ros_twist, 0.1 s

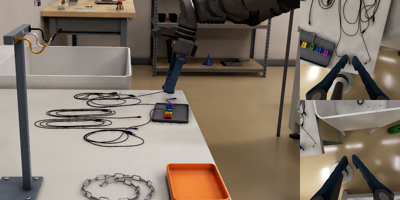R 579 -330 948, 18 0 -98, 1 -100 0, 15. L 662 -56 860, 26 0 -97, 0 -100 0, 15. Camera 876 1293 1231, -11 -95 -29, -99 11 2

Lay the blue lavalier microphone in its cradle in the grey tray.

right_twist: {linear: {x: 0.000, y: 0.000, z: 0.000}, angular: {x: 0.00, y: 0.00, z: 0.00}}
right_gripper: {position: 0.015}
left_twist: {linear: {x: 0.005, y: 0.005, z: -0.060}, angular: {x: 0.00, y: 0.00, z: 0.04}}
left_gripper: {position: 0.015}
